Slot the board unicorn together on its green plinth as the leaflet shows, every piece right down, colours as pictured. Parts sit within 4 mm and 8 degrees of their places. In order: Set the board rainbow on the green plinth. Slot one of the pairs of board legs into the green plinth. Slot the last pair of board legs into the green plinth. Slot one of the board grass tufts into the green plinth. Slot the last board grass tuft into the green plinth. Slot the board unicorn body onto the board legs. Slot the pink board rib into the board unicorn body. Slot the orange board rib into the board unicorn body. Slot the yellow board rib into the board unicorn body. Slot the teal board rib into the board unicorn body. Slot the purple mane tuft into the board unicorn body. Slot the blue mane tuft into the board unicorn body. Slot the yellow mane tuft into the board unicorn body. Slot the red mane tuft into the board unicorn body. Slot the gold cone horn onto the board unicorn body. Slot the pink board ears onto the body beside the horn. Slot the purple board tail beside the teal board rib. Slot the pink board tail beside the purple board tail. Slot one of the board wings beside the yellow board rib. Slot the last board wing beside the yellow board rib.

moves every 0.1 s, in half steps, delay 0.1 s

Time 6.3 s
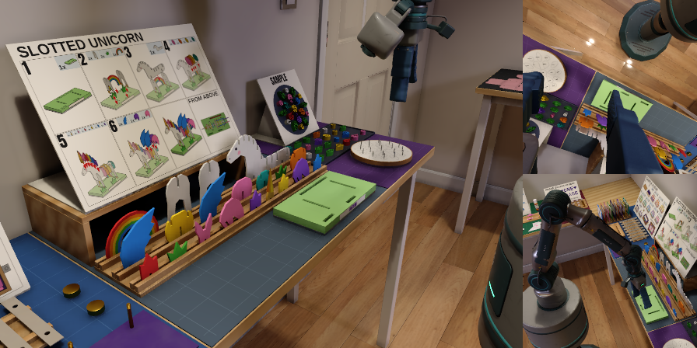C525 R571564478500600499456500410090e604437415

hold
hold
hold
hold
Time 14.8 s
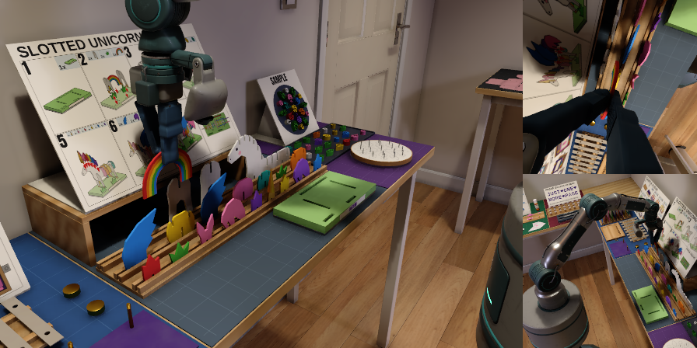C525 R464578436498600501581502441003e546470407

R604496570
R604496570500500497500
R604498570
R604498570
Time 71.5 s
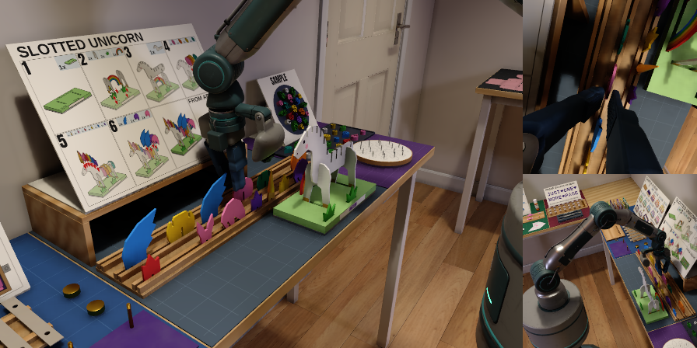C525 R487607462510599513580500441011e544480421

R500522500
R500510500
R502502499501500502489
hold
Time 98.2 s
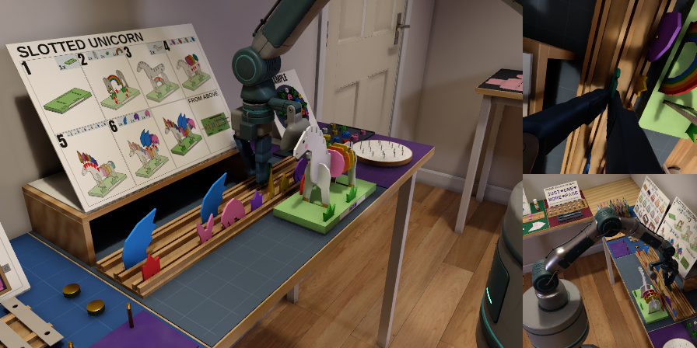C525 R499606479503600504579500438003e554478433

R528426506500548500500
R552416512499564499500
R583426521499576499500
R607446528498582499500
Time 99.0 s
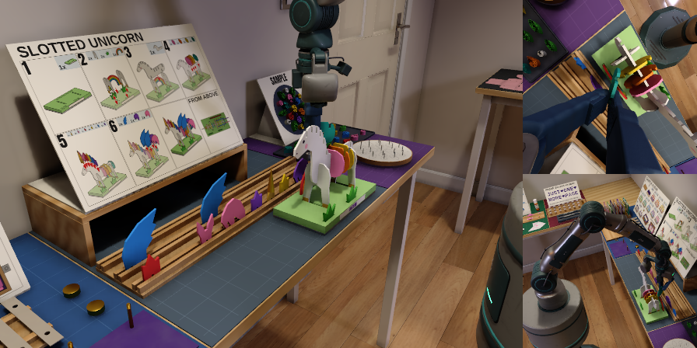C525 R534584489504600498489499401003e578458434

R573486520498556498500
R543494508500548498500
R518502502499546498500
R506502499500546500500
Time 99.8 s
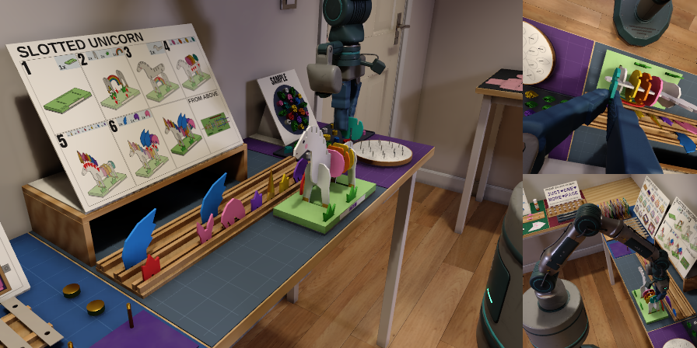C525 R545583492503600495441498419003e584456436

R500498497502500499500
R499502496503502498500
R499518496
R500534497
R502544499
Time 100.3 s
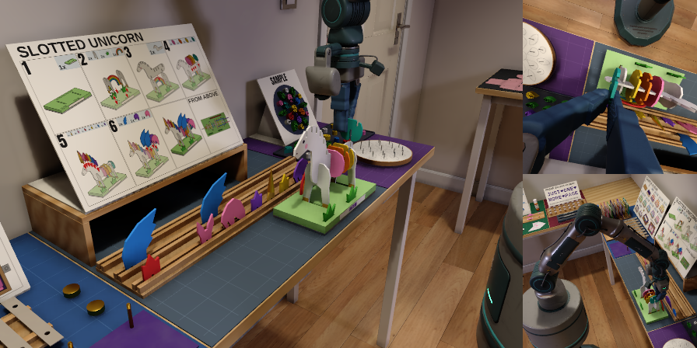C525 R545586492504600496440500420003e582458437

R502544499
R500538497
R500526497
R502512496
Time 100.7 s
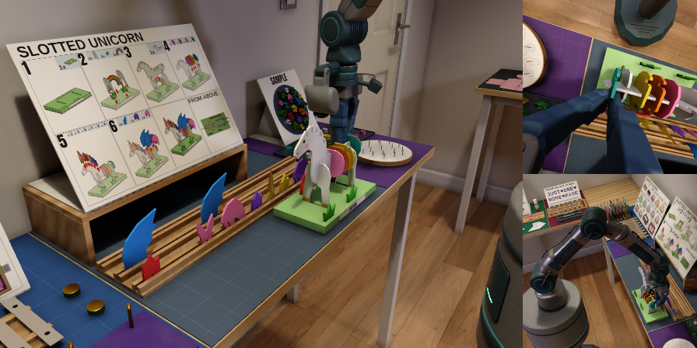C525 R545595492505600496440499420003e580462441

hold
hold
hold
R500498497500500500507
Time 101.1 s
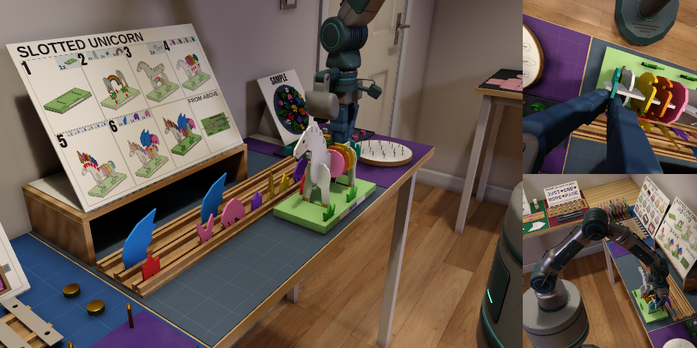C525 R545596492504600496440500420003e580462441

hold
R498496497500500500510
R498496497500500500503
hold
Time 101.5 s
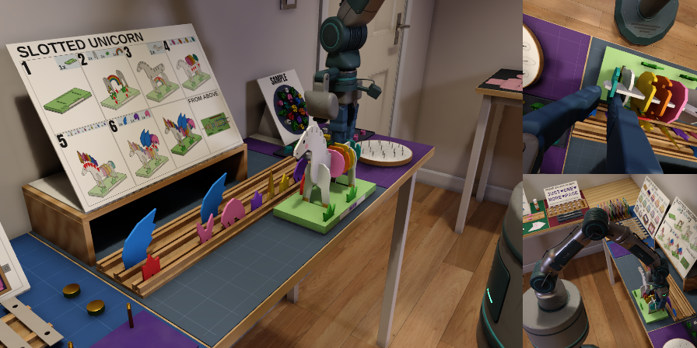C525 R545596492504600496440499420016e580463441

R495498504
R487496510
R476494515
R470492517500504500500
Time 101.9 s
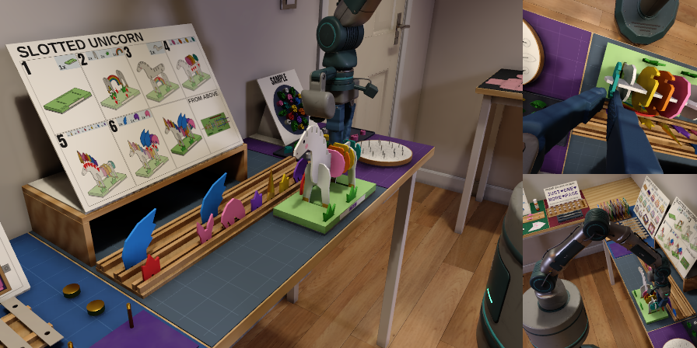C525 R542596494505600496440499420008e578464442

R478484511501524502500
R487476500501544502503
R480472480503554503500
R461474463503556503500
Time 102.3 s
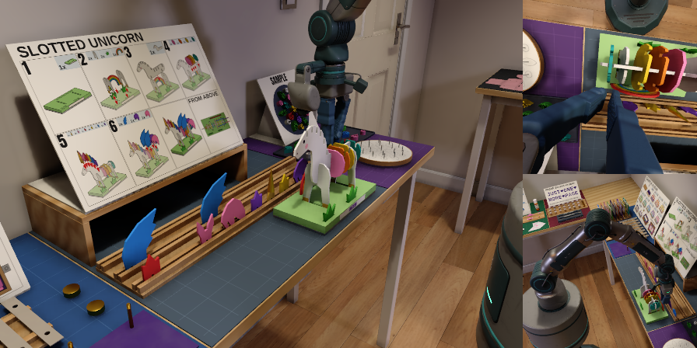C525 R537592495502600496421499439011e578463441

R437478441502560501500
R417480428502566501500
R407482420502568501500
R407486416502570501500
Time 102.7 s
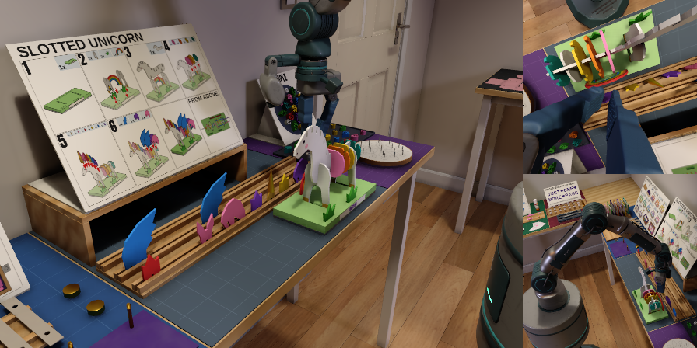C525 R521589481501600497402500481011e571461432

R407496418502574500500
R414508424502578502500
R432536440502574502500
R455558459502566501500
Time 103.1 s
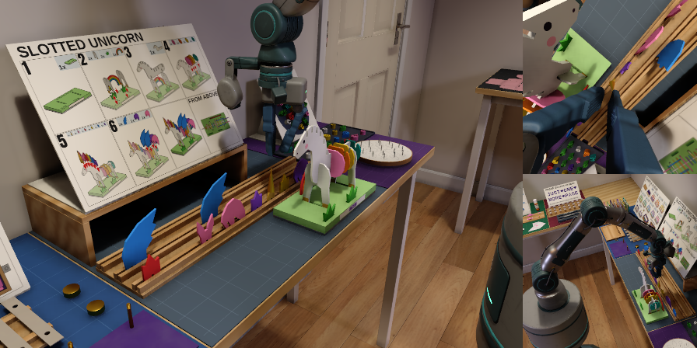C525 R503591465500600499407500536011e561463424

R477562479500550500500
R491548491500532500500
R501526497501516502500
hold
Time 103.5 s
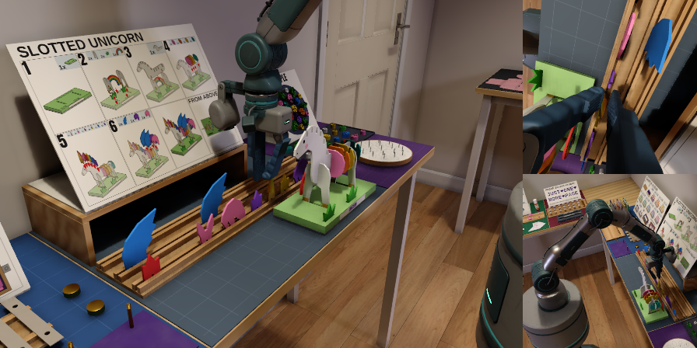C525 R500602463500600500419500559011e556470425

hold
hold
R500516500
R500534503
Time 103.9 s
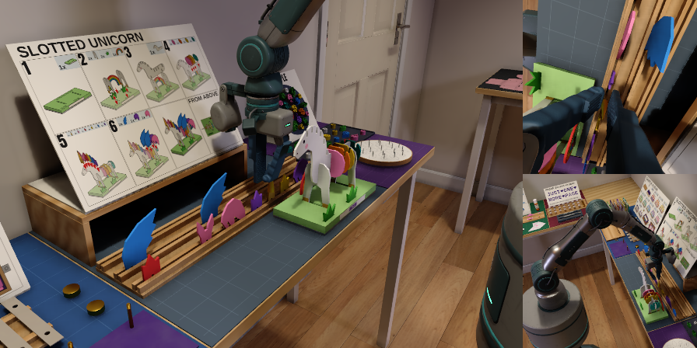C525 R500603463500600500419500559011e555470426

R501544502
R503542500
R505534496
R505524496
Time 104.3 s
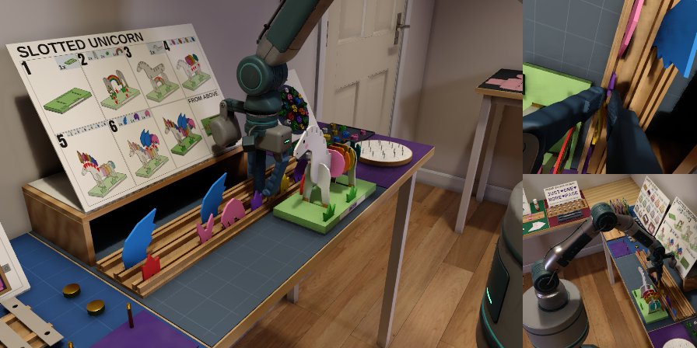C525 R500613463500600500419500559011e552476428

R503512498
R503502498500500500489
hold
hold
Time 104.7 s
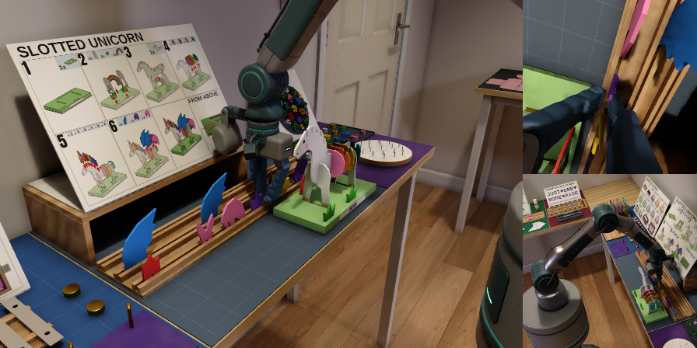C525 R501614463500600500419500559003e552477428

hold
hold
R502490499
R502482499
R502472499
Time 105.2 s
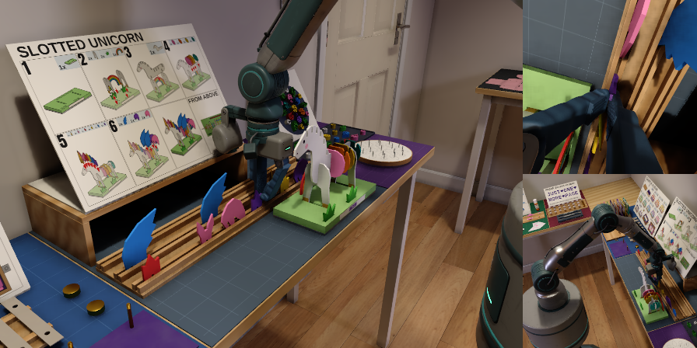C525 R501613463500600500419500559003e552476428

R500466497
R500452497500492500500
R502440499500480500500
R504416502500468500500
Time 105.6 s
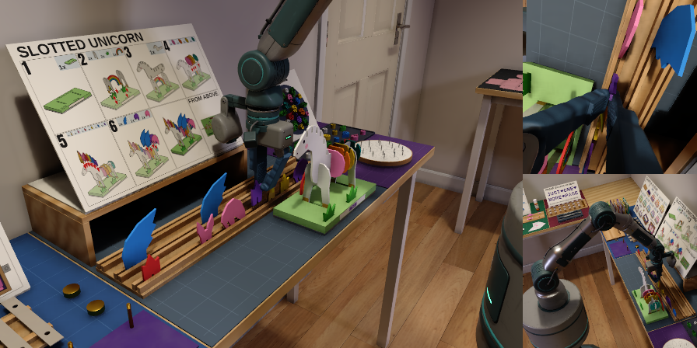C525 R501605463500600500417500556003e556470426

R513396506500456500500
R535390522500438500500
R557398536500420500500
R576406538500408500500
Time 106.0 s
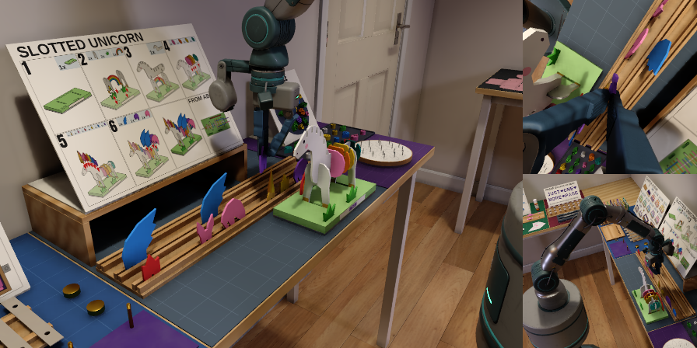C525 R505585466499600500402499520003e567458422

R588412529500404500500
R588428511500406500500
R576452493500412498500
R550500489501426498500
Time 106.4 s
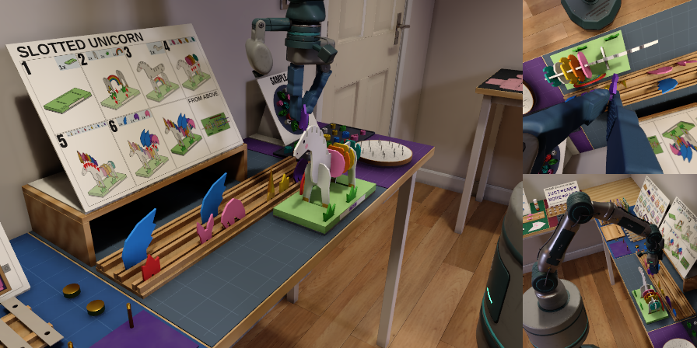C525 R523568471497600499412497453003e582447418

R529542492499442497500
R511560496500458497500
R503552497500470500500
R502528496500484500500
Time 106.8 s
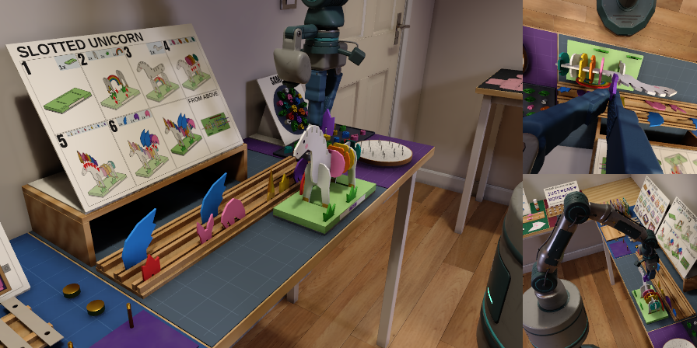C525 R528576470499600498437498422003e580449422

hold
hold
hold
hold
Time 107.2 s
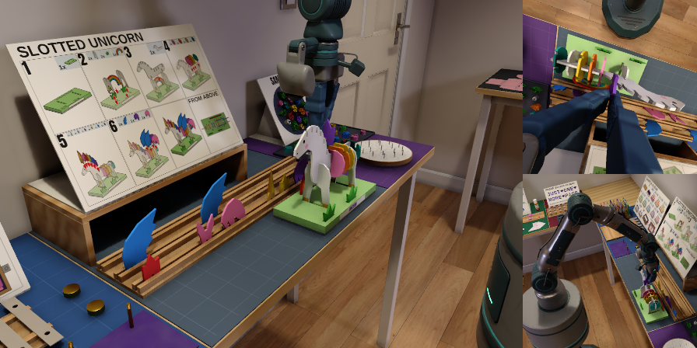C525 R528579470500600498440498420003e579450422

R502498499
R503502498502502499500
R503512498
R503524498
R502532499
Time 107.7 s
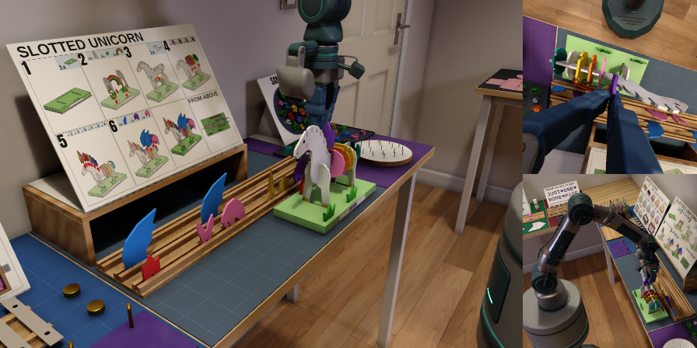C525 R528582470500600498440499420003e578451423

R502534499
R500526497
R502518496
hold
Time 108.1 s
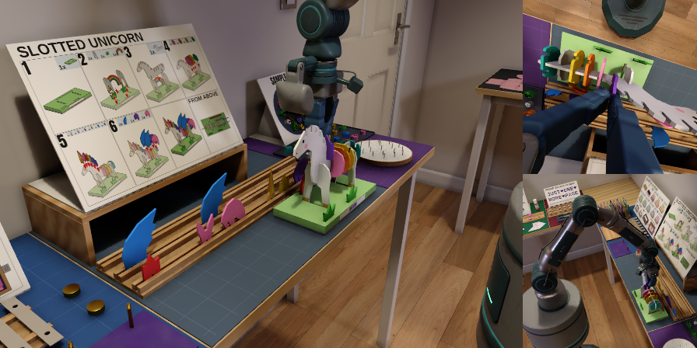C525 R528588470500600498440499420003e575454426

R503500498
hold
hold
R500498497500502500507
hold
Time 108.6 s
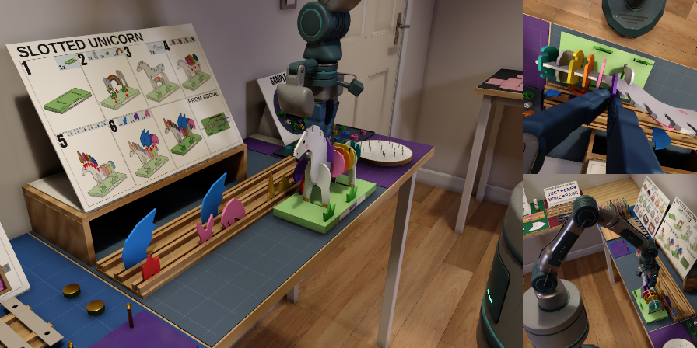C525 R529588470500600498440499420003e575454426

R499498496500500500510
R500498497500500500503
R499496498
R486494508
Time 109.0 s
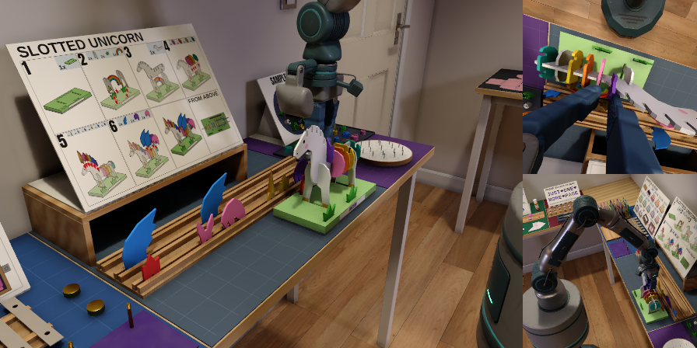C525 R528588470500600498439499421009e575454426

R477494516501502502500
R480494513501520502500
R495492507500540500503
R505492509500546500500
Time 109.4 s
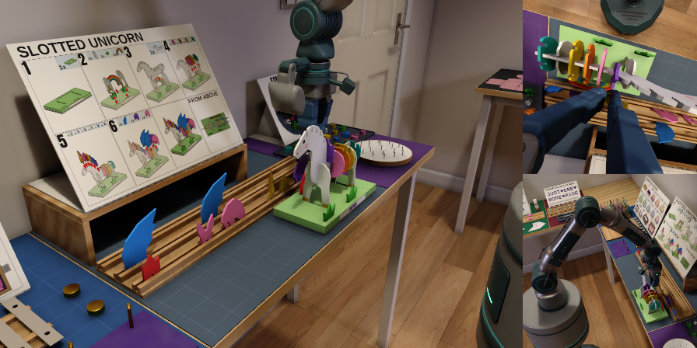C525 R524588473500600499431499427008e574456427

R509496522500546500500
R518508551502552501500
R526518580502560501500
R533526599500568500500
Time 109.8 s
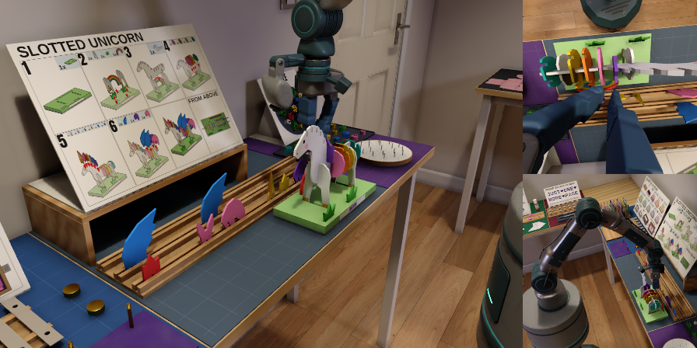C525 R527588480499600499409499458011e575459433

R535526608500572500500
R537528610502574499500
R535526604502574498500
R527528581502570500500
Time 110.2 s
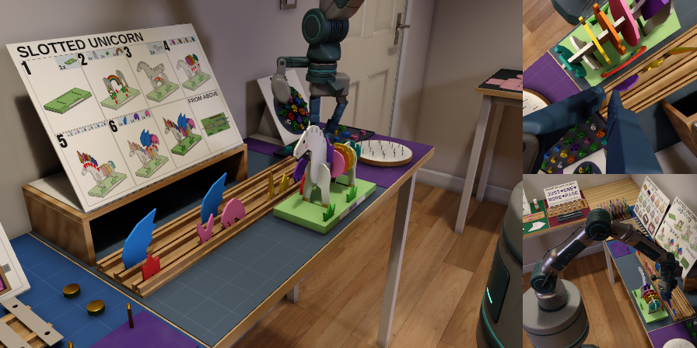C525 R534595504500600499400500510011e577470447

R518528556502564500500
R510526526502556499500
R504520509502546499500
R501510502503528501500
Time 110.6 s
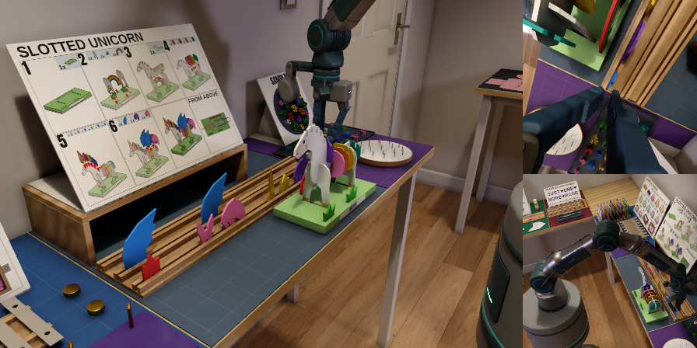C525 R538601514500600499415500553011e577476452

hold
hold
hold
hold
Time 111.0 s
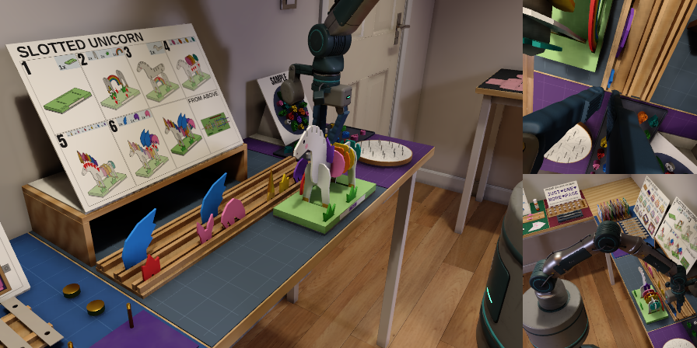C525 R538602515499600500420500559011e577477453

hold
R499496496
hold
hold
hold
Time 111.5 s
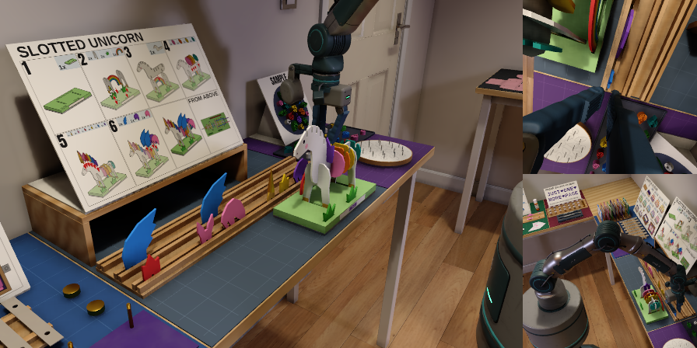C525 R537602514499600500420500559011e577476452

R502514499
R502534499
R502544496
R502542496502500499500
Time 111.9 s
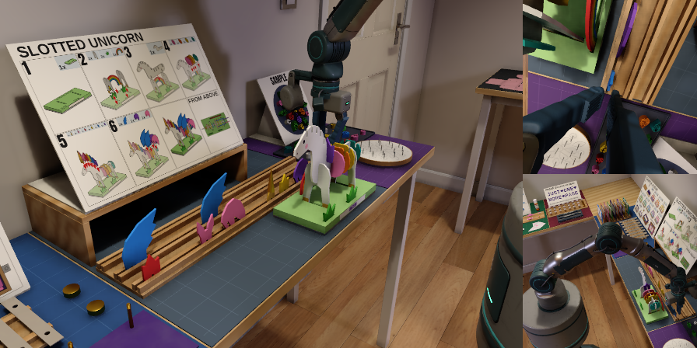C525 R537608515500600500420500559011e576480454

R504534495
R504524495
R502512496
R502502499500500500489
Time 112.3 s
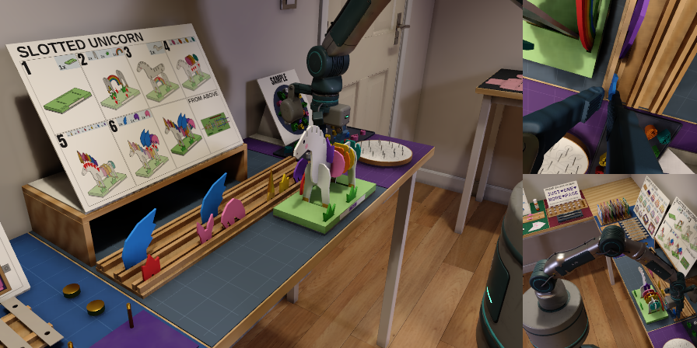C525 R538614514500600500420500559011e575484456

hold
hold
R500496497
R500494497
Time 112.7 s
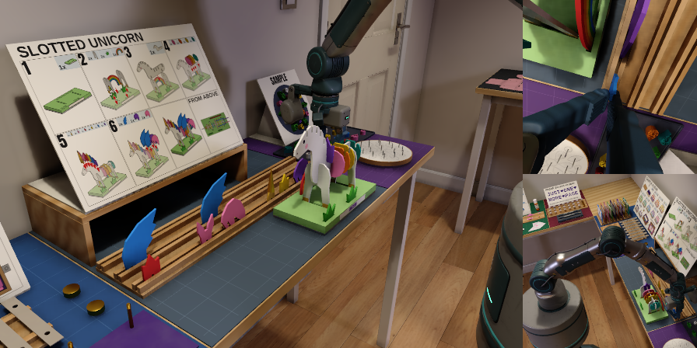C525 R538614514500600500420500559003e575484456

R500488497
R500480497
R500472497
R500466497500498500500
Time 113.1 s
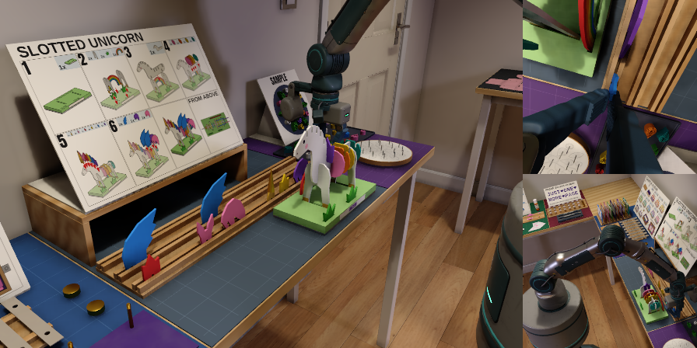C525 R538611514500600500420500559003e575482455

R502458496500488500500
R501448492500476500500
R496430481500462500500
R493416466500452500500
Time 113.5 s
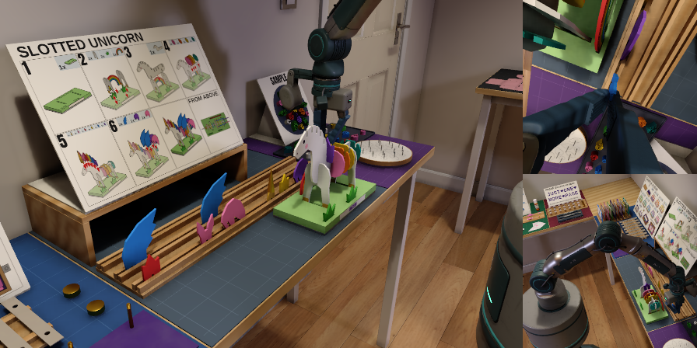C525 R538601513500600500411500545003e577474451

R487410444500442500500
R480416422500434500500
R477428405498434501500
R474438397498436500500
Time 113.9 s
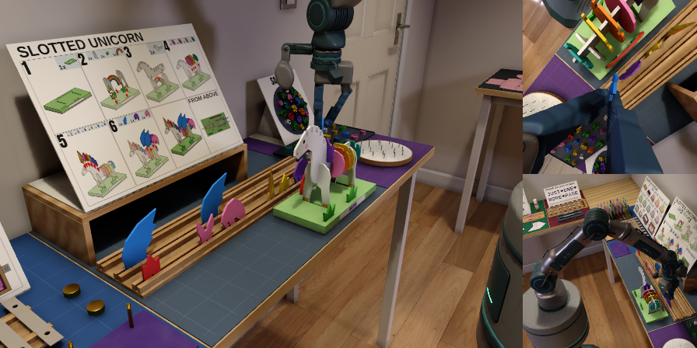C525 R534584498499600501400499501003e579460437

R475442394498436500500
R475444395498438500500
R476448400498442500500
R478454412498446499500
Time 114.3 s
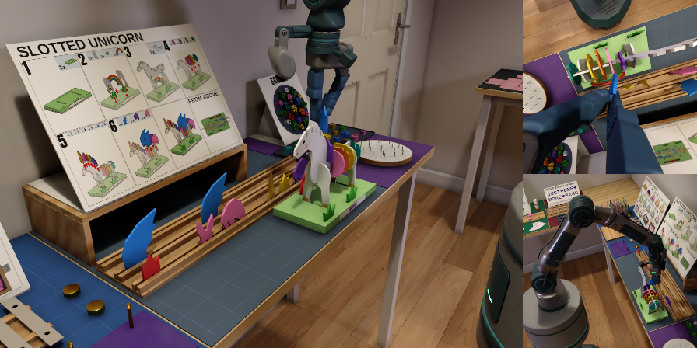C525 R529572476499600500410499457003e582449422

R484474435498450499500
R492496460497452501500
R496510482497452500500
R498514493499456499500
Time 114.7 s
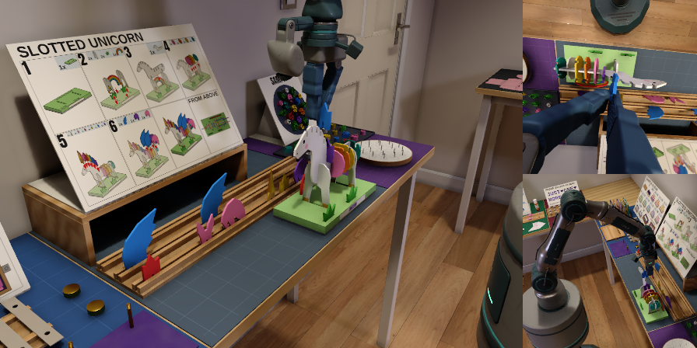C525 R526570467499600499432498427003e582446417

R499508496500474500500
R502502496
hold
hold
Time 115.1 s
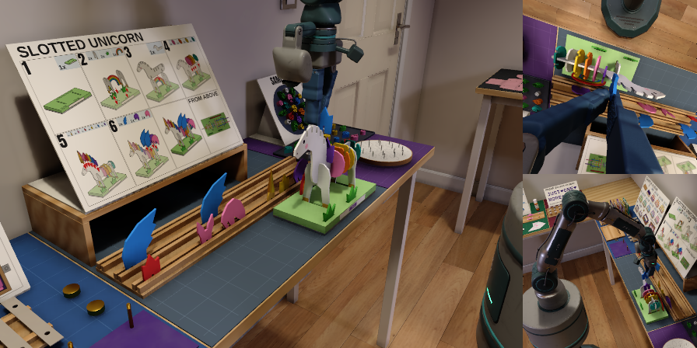C525 R526571467499600499441498419003e581447418

R499500498499502498500
R500502497500504497500
R502514499
R503524498
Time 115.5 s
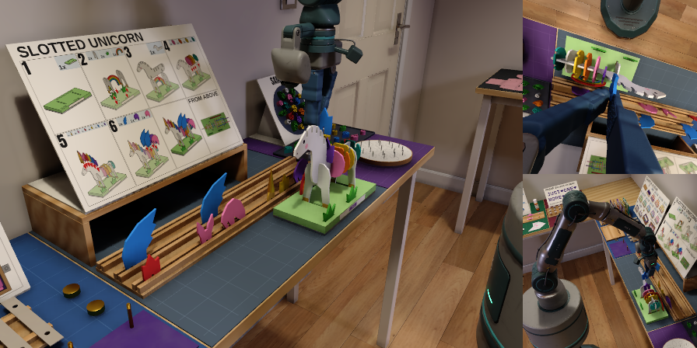C525 R526573467500600499439499421003e580448418

R502532499
R500532497
R500528497
R500518497
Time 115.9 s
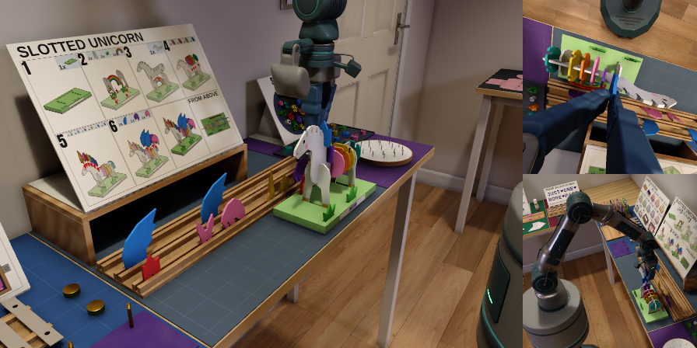C525 R526580467500600499439499421003e577450421

hold
R503500498
hold
hold
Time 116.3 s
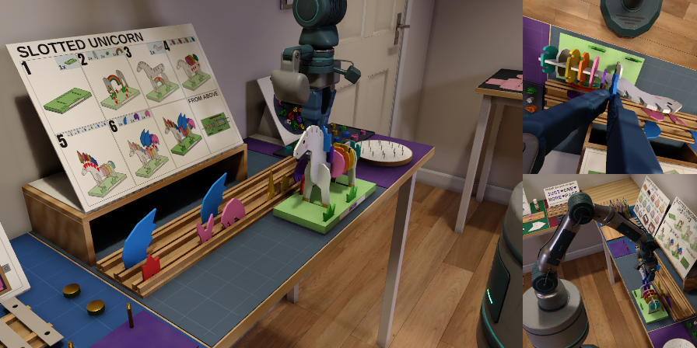C525 R526581467500600499439499421003e577451421

hold
R500498497500500500507
hold
R500498497500500500510
R500498497500500500503
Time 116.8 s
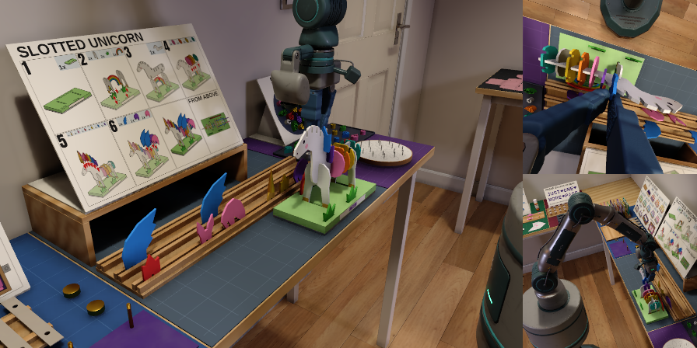C525 R526581467500600499439499421015e577451421

R496496501
R483494511
R477492516500510500500
R483492511500530500500
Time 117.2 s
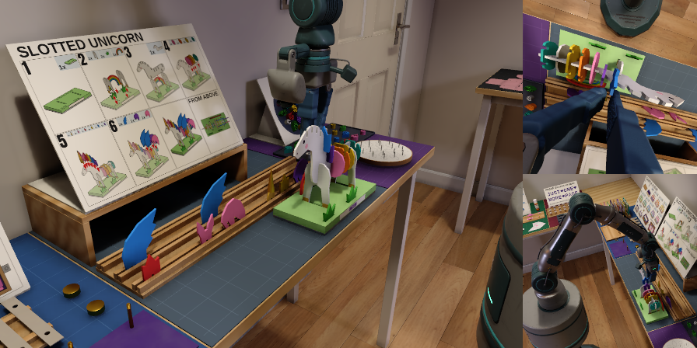C525 R523581469500600498437499422008e575452422

R488492505501554502503
R484498504501574501500
R471506510502588501500
R458516514500594500500
